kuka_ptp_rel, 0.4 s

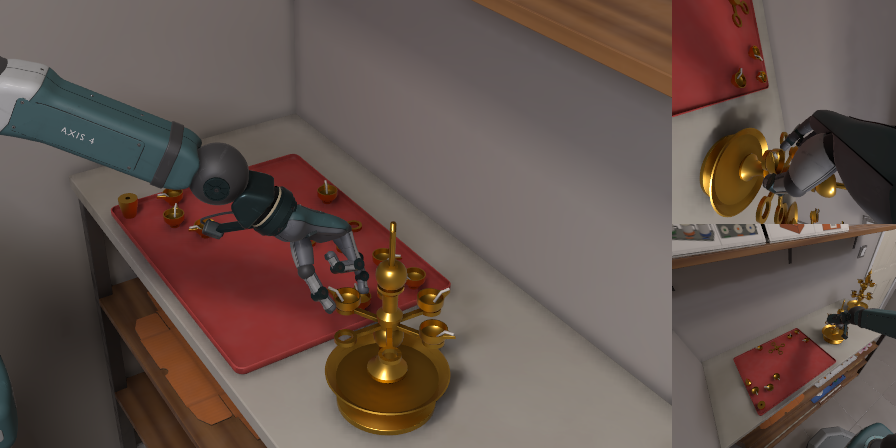R joints 30 6 110 14 -51, 541 -293 155, 8 -58 -81, 99 15 -1, 27, tips 15 18 125, 15 76 126, 7 44 66. Torso joints 491. Base. Camera -29 -1129 930, 46 70 -55, 83 -55 0

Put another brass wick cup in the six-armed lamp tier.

PTP_REL {A1 -0.63, A2 -0.96, A3 -1.78, A4 2.80, A5 0.78}
GRIP(27.6)
SET_thumb({thumb_x -0.3, thumb_y 1.3, thumb_z 0.0})
SET_index({index_x 0.1, index_y -0.9, index_z 0.0})
SET_middle({middle_x 0.0, middle_y -0.9, middle_z 4.3})
